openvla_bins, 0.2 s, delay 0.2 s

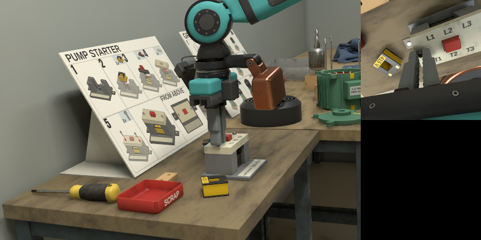R 73 35 1017, 9 98 20, 54 -22 81, 7. Camera 1090, -9 -97 -21

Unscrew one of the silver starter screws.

128 128 127 135 211 145 52
